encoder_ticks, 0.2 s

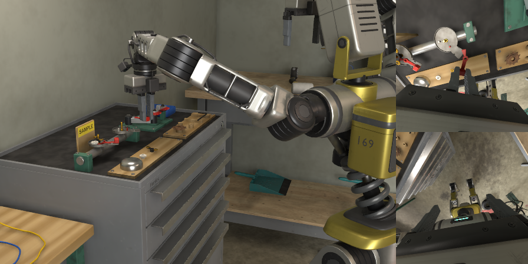R joints 157 18 -104 86 -27 104 -112, 276 -41 299, 0 0 -100, 0 -100 0, 110. L joints -33 125 36 86 119 -90 21, 443 394 96, 0 0 -100, 8 -100 0, 13. Torso joints 361. Base. Camera -708 1017 453, 78 -55 -30, -57 -82 1
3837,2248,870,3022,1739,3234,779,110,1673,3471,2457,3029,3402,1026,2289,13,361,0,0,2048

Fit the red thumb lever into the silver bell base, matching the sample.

3837,2248,870,3022,1739,3234,779,110,1673,3482,2443,3014,3414,1035,2384,0,361,0,0,2048
